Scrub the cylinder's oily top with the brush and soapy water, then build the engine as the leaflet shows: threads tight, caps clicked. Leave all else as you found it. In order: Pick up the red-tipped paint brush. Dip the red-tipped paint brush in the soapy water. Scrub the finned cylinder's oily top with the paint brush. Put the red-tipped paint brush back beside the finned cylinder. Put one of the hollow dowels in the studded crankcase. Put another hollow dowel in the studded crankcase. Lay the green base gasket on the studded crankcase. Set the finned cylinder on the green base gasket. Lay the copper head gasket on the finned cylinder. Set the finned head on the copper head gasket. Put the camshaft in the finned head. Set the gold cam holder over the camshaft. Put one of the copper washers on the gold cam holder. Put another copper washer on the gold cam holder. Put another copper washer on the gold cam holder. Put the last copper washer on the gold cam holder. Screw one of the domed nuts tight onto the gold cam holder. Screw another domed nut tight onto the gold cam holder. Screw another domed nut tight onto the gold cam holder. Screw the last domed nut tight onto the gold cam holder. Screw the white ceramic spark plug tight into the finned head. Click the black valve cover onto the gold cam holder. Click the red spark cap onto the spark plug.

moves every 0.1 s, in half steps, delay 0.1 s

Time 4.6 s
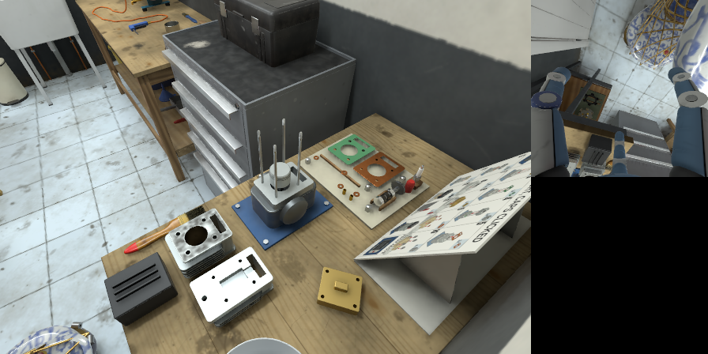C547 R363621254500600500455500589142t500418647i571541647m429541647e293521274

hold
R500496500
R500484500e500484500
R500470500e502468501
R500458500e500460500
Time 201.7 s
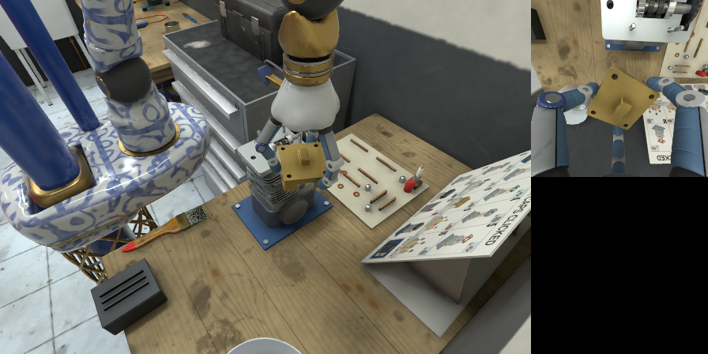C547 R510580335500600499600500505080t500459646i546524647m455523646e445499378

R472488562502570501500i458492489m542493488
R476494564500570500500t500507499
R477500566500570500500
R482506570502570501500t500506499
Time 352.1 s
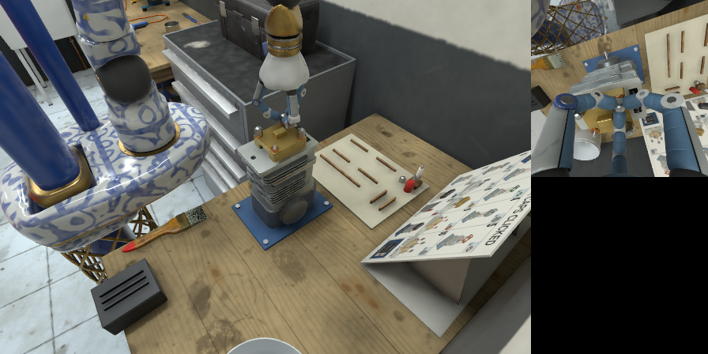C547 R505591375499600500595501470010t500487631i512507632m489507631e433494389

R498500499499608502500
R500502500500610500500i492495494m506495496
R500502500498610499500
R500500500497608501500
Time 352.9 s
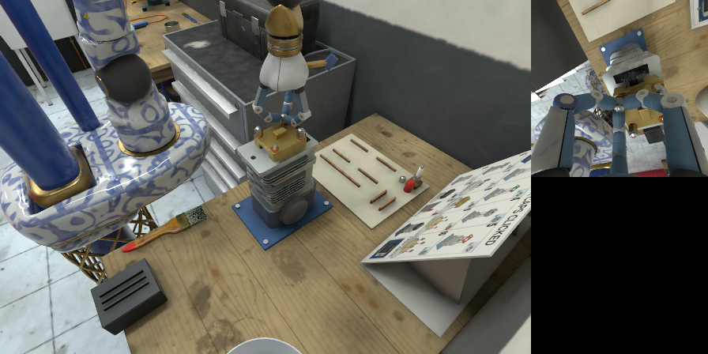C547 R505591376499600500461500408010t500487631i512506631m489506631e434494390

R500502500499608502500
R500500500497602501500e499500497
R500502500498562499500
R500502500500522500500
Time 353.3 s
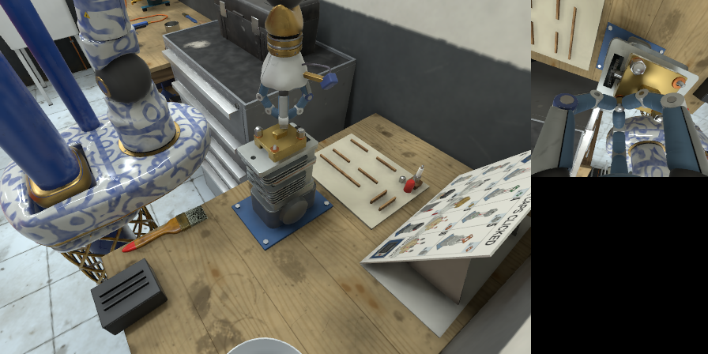C547 R505591376499600500407499464010t500487631i512505631m489506632e434494391

Ri493496496
hold
Rt500504498i495497497m505497497
R500498500t500501499i498499499m502499499
R500494500500496500500t500499500i501500500m499500500
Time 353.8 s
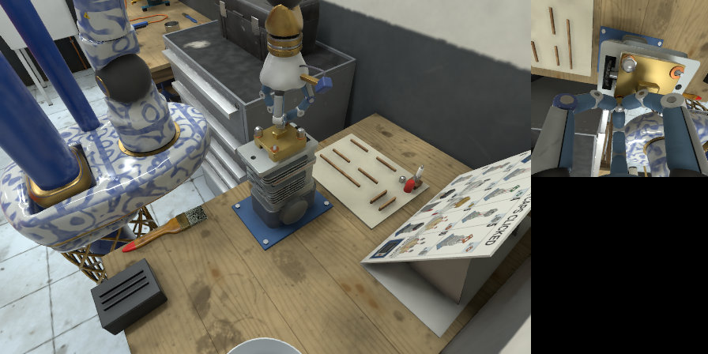C547 R505591376499600500404499474010t500487631i512506631m488505632e434494390

R500492500500488500500t500499500i501500500m499501500
R500492500500474500500t500498499i502501499m499501499
R498494499502440501500t500497500m498501500
R498498499503406499500i502501500m497502500
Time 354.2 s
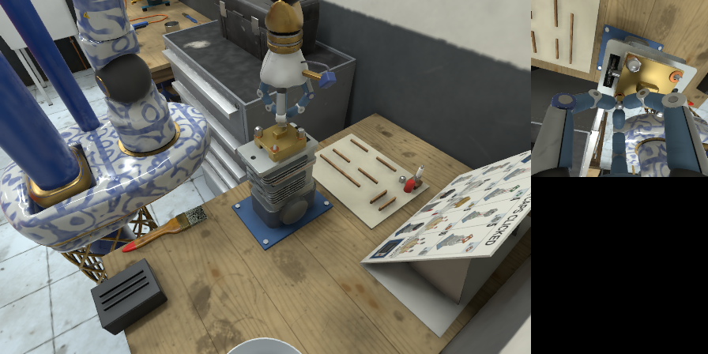C547 R505589376499600500409499458014t500485631i514506631m487506632e434493391

R500500500501390498500t500498501i502502501
R500500500501388498500
R500500500500388500500t500499501m499501501
R500500500500388500500i501501501
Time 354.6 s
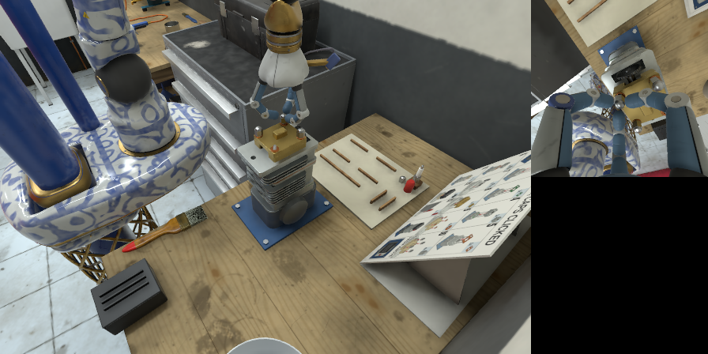C547 R505589376500600500468500405019t500482632i516508632m484508632e433493391

R500500500502388501500
R500500500503388499500m500501500e497500490
R500500500501386498500
R499500497501386498500
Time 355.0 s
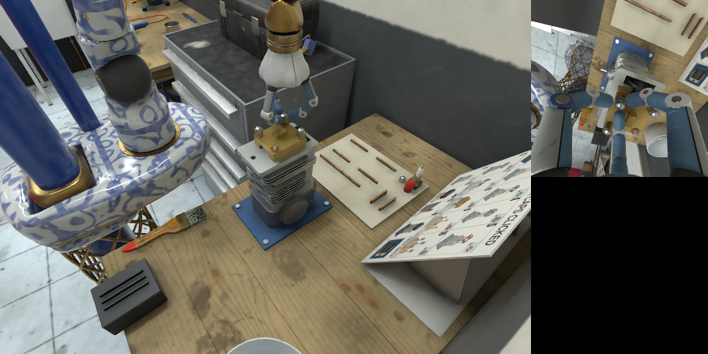C547 R505589376499600500551500414021t500482633i516509632m484509633e433493390

R500498500500388500500
R500498500500388500500
R500500500500388500500
R500500500500388500500
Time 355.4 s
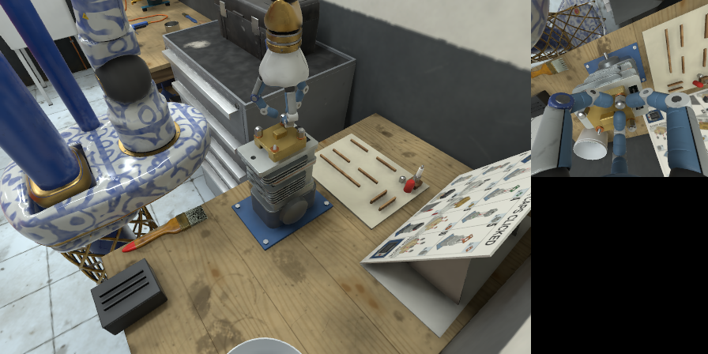C547 R505589375500600500598500483021t500482633i516509632m484509633e433493389

R501500498503388499500
R500500500503388499500e498502489
R502500501500388500500
R500500500500388500500
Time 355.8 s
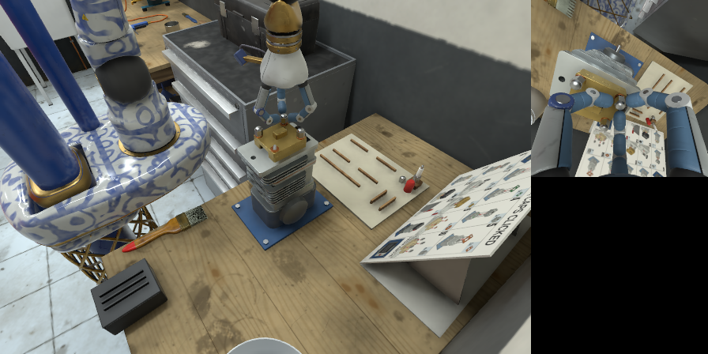C547 R505589375500600500578500563021t500482633i516509632m484509633e432494388

R500500500501388498500
R500500500501388498500
R500498500500388500500
R502498501500388500500e499502487
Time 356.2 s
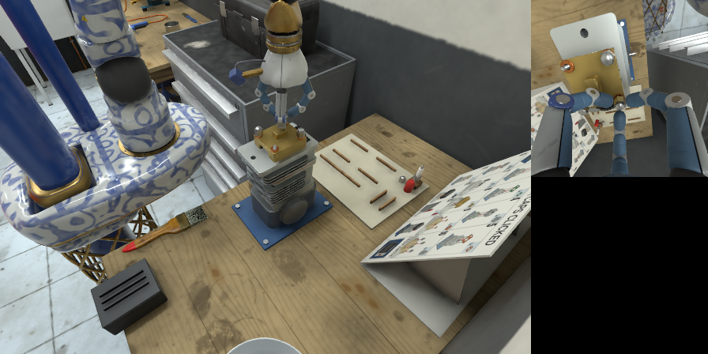C547 R505589375500600500504500600021t500482633i516509632m484509633e432494387

R502500501501388498500
R500500500501394498500
R499500502500434500500
R499500502500478500500
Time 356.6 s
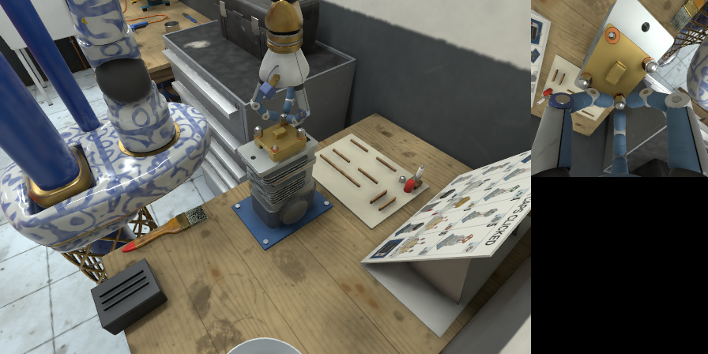C547 R506589375500600500431500573021t500482633i516509632m484509633e432494385

hold
hold
R500500500500502500500t500503500i498499500m502498500
R500500500500504500500t500505500i496498500m504497500
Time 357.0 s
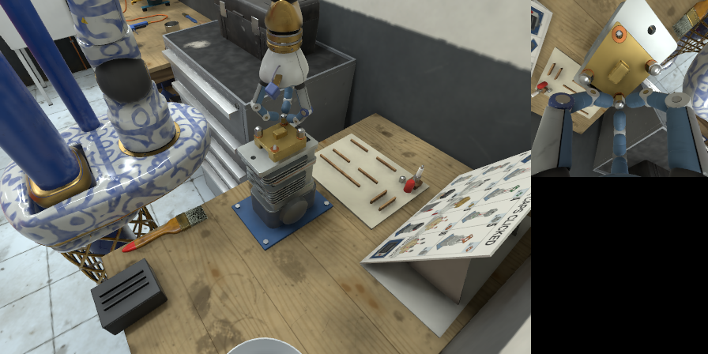C547 R505589376500600500429500570021t500482633i516509632m484509633e432494385

R500500500500510500500t500505500i496498500
R500500500500520500500t500504500i496498500m505498500
R500500500500556500500t500504500i496498500m505498500
R500500500500592500500t500499500i496498500m502499500
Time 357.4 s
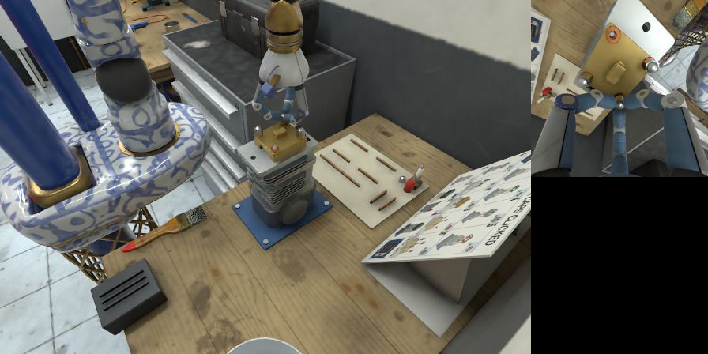C547 R506589376500600500439500579011t500487633i512507633m489507633e432494385

R498500499499608502500t500501499i498499499m502498498
R498500499499614502500t500503497i495498496m505497496
R501502498499614502500
R501502498499612502500m505496496e501500498
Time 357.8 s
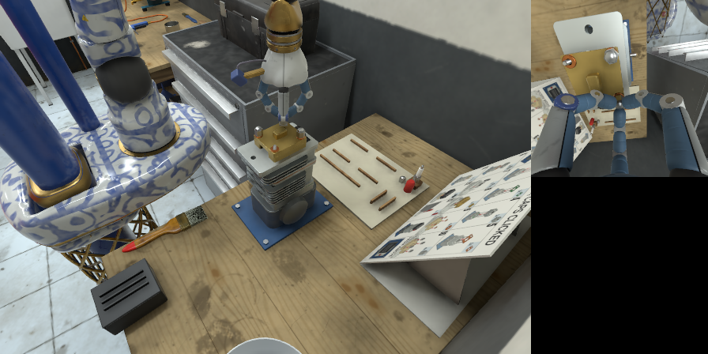C547 R505589376500600500517500599010t500487632i511506633m489507633e432494387

R499500497500612500500t500504498i495497496m506496495
R498500499500614500500m507496495
R498500499499614502500t500504498i494495495m507496495
R498500499499614502500i493495495m508496495
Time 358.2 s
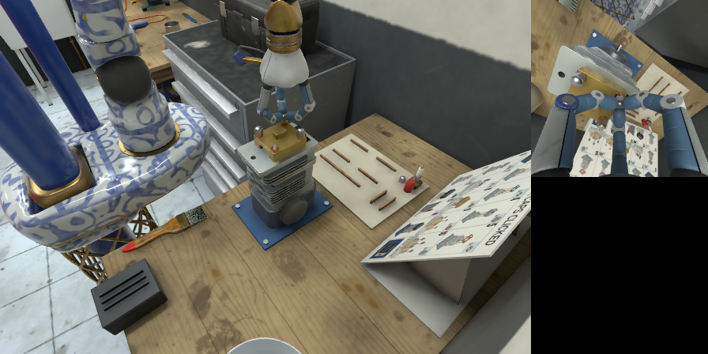C547 R505589375500600500586500551009t500488632i511507632m489506633e432494388

R498500499499612502500t500505497i493494494m509495494
R498502499500612500500i492494494
R498502499500614500500m509495493
R498502499499614502500
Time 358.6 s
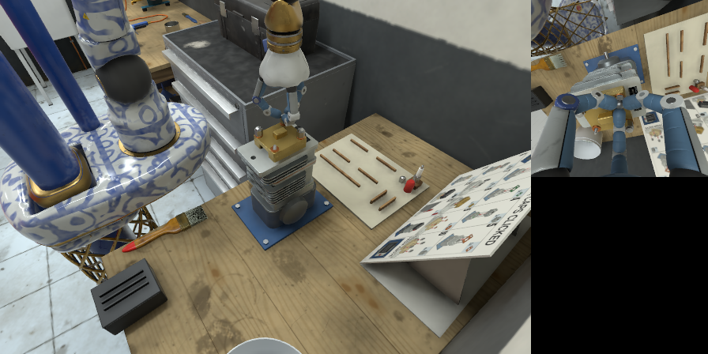C547 R505589376500600500595500469009t500488632i511507632m489506633e433494390

R498502499499612502500e501500496
R498502499499612502500
R498502499499614502500
R498502499498614499500
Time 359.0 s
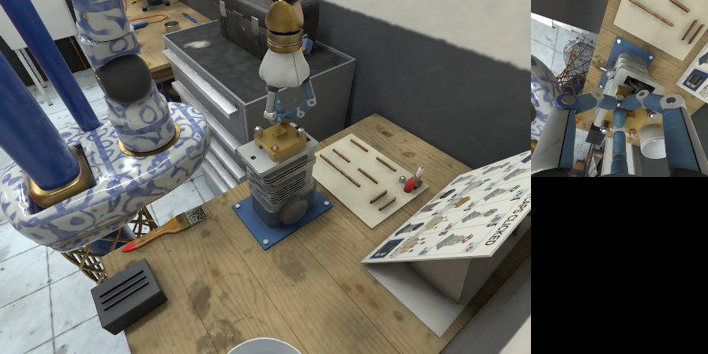C547 R505589376499600500528501404009t500488632i511507632m489506632e433494390

R498502499498612499500
R500502500499612502500
R500502500499614502500
R500502500499614502500i492493494m509496494
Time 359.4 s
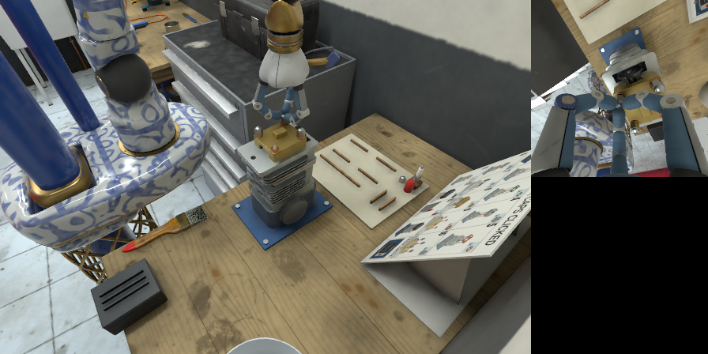C547 R505589376499600500455500411009t500487632i511507632m489506632e433493391

R500502500500612500500
R500502500498604499500
R500502500497566501500
R500502500499524502500
